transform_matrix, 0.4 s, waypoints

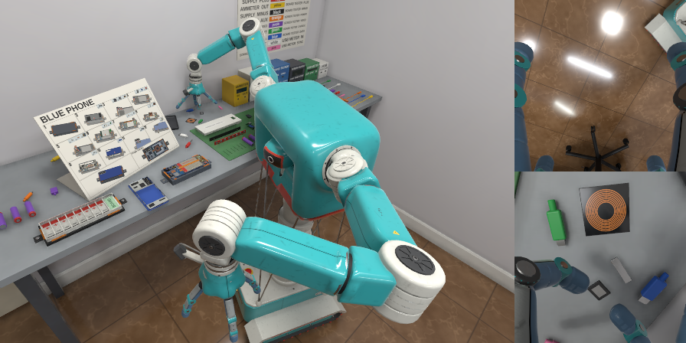R 254 -643 52, 1 0 -100, 3 -100 0, 27, tips 0 -20 111, 95 0 109, 0 20 111, -96 0 109. L 423 414 156, 0 0 -100, 0 -100 0, 126, tips 0 73 123, 73 0 123, 0 -73 123, -73 0 123. Base. Camera 500 718 729, -31 -72 -62, -93 36 6
right matrix: 0.999 0.035 0.009 0.254 0.035 -0.999 -0.003 -0.643 0.009 0.003 -1.000 0.052; gripper: 0.027; thumb: 0.000 -0.020 0.111; index: 0.095 0.000 0.109; middle: 0.000 0.020 0.111; ring: -0.096 0.000 0.109
left matrix: 1.000 0.000 -0.001 0.423 0.000 -1.000 0.000 0.414 -0.001 0.000 -1.000 0.156; gripper: 0.126; thumb: 0.000 0.073 0.123; index: 0.073 0.000 0.123; middle: 0.000 -0.073 0.123; ring: -0.073 0.000 0.123
base: 0.000 0.000 0.000

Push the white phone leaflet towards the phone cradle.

right matrix: 0.948 0.318 0.008 0.314 0.318 -0.948 -0.001 -0.575 0.008 0.003 -1.000 0.060; gripper: 0.028
left matrix: 1.000 0.000 -0.001 0.423 0.000 -1.000 0.000 0.413 -0.001 0.000 -1.000 0.155
